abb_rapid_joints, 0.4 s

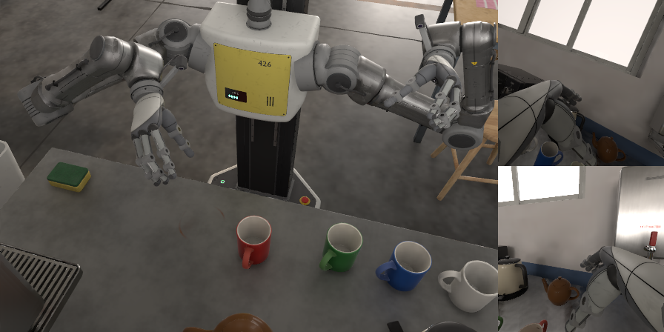R joints 71 52 -24 124 -124 77 -98, 556 -22 288, 32 63 -71, 91 0 41, 104, tips 9 -10 133, 25 112 135, 7 113 135, -11 113 131. L joints -4 66 79 136 -93 81 -99, 350 391 354, 73 -57 -37, -68 -64 -35, 104, tips 9 10 133, 25 -112 135, 7 -113 135, -11 -113 131. Torso joints 591. Camera 1032 257 893, -63 -18 -76, -28 96 0
T_ROB_R: MoveAbsJ [70.7,51.9,-23.9,124.2,-124.5,77.5,-98.1], vmax, fine, tool0;
T_ROB_R: g_MoveTo 103.7;
T_ROB_R: Set_thumb [8.8,-10.0,133.1];
T_ROB_R: Set_index [24.9,112.3,134.9];
T_ROB_R: Set_middle [6.5,112.7,135.3];
T_ROB_R: Set_ring [-11.4,113.1,131.3];
T_ROB_L: MoveAbsJ [-3.6,66.1,78.8,136.0,-92.8,81.3,-98.7], vmax, fine, tool0;
T_ROB_L: g_MoveTo 103.7;
T_ROB_L: Set_thumb [8.8,9.9,133.1];
T_ROB_L: Set_index [24.9,-112.5,134.8];
T_ROB_L: Set_middle [6.5,-112.5,135.3];
T_ROB_L: Set_ring [-11.4,-113.1,131.3];
Set_torso [590.5];

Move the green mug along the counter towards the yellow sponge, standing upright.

T_ROB_R: MoveAbsJ [77.6,43.1,-33.0,119.2,-125.0,74.9,-110.5], vmax, fine, tool0;
T_ROB_L: MoveAbsJ [-3.6,66.3,78.9,135.9,-92.7,81.3,-98.6], vmax, fine, tool0;
Set_torso [589.2];
